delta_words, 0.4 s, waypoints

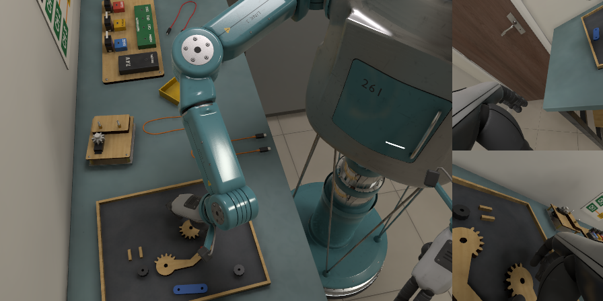R -79 799 364, 0 100 0, -79 0 61, 32, tips 16 14 108, 16 79 109, 6 43 74. L 316 664 196, 0 100 0, 62 0 79, 96, tips 15 12 123, 21 -106 124, 4 -106 125. Base. Camera 814, 0 81 58, 100 0 0

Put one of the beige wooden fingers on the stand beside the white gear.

R right 2 down 12 near 3 ccw 1 close 1t500500500i500501500m499500500 L right 0 B500500500
